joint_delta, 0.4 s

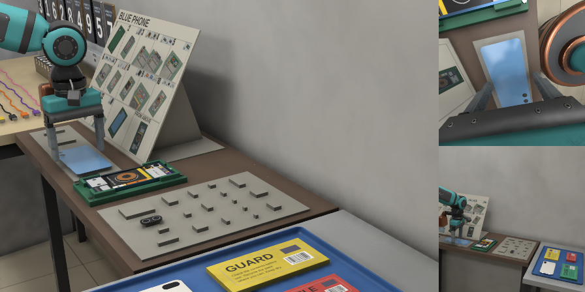R joints 29 -11 124 0 67 -104, 461 -219 36, 0 0 -100, -97 25 0, 87. Camera -235 -1386 504, 64 68 -34, 71 -70 -6

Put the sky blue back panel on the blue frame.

R498506500503494499500
